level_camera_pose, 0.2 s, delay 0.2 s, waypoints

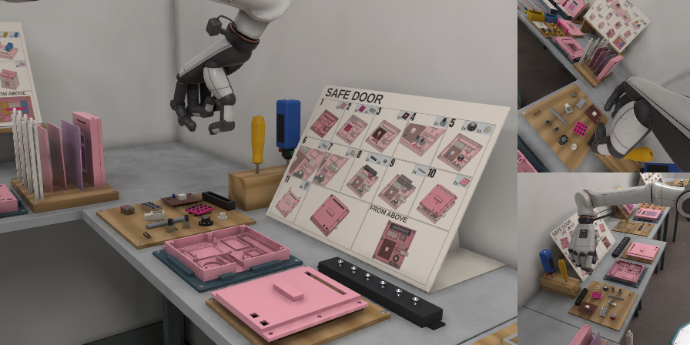R -109 194 1073, -1 100 -1, -77 0 64, 23, tips 24 35 155, 24 98 156, 9 62 106, -14 57 94, -30 56 84. Base. Camera 362, 0 25 97, 100 -1 0
R473549518499600499423500564023t500500500i500500500m500500500r500500500l500500500 B500500500

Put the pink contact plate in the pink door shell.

R473557518499600499424500565024t500501500m500501500r499500500l500500501 B500501500
